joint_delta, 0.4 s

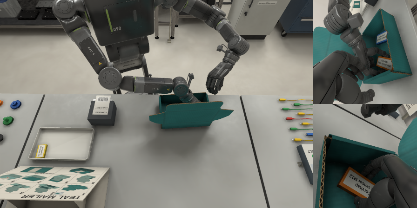R joints 59 -13 -87 59 36 -52 39, 455 233 868, 0 0 -100, 74 68 0, 39, tips 15 19 124, 24 73 125, 6 73 125, -10 43 56, -22 41 51. L joints 0 58 4 108 96 -65 -84, 414 335 988, 48 -7 -87, -8 99 -12, 30, tips 15 -24 124, 21 -69 125, 4 -69 126, -12 -69 122, -28 -71 109. Torso joints 388. Base. Camera 825 -99 1740, -49 15 -86, 33 95 -2

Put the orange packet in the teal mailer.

R499500499498500501499514t500493500i500509500m500509500r500498504l500500502 L500500500500500500500499t500500500i500501500r500500500l500500500 B500500500
